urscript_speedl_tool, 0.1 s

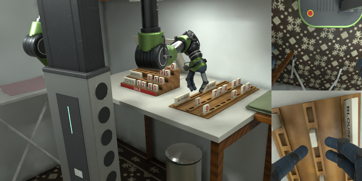R 265 440 1244, -3 100 -1, -62 -1 78, 26, tips 0 -22 146, 12 21 147, -12 21 147. L -294 626 1293, 2 100 2, -67 3 -74, 126, tips 0 75 145, 12 -74 147, -12 -74 147. Base. Camera 1398, -2 33 94, 100 7 0

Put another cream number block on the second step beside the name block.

speedl(in_tool([-0.008, -0.014, 0.019, -0.04, 0.07, -0.07]), a=5) # right
rq_move(203) # right
set_thumb([0.000, 0.000, 0.000]) # right
set_index([0.000, 0.000, 0.000]) # right
set_middle([0.000, 0.000, 0.000]) # right
speedl(in_tool([0.004, 0.001, -0.001, 0.00, 0.00, 0.00]), a=5) # left
rq_move(0) # left
set_thumb([0.000, 0.000, 0.000]) # left
set_index([0.000, 0.000, 0.000]) # left
set_middle([0.000, 0.000, 0.000]) # left
set_base([0.000, 0.000, 0.00])
